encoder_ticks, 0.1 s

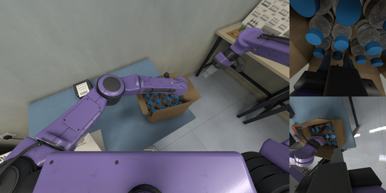R joints 130 54 31 82 -7 -90 14, 519 -335 293, -13 46 -88, 24 -85 -48, 0. L joints 83 -20 65 56 -86 -84 -54, 522 -145 118, 42 12 -90, -28 96 0, 39. Torso joints 838. Base. Head 0 60. Camera 117 0 757, 50 0 -87, 0 -100 0
3529,2657,2404,2981,1969,1028,2202,0,2993,1824,2790,2687,1071,1088,1435,39,838,0,0,2048,2048,2732

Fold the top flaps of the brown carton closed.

3529,2657,2404,2981,1969,1028,2203,0,2997,1825,2792,2691,1074,1085,1436,45,838,0,0,2048,2048,2732
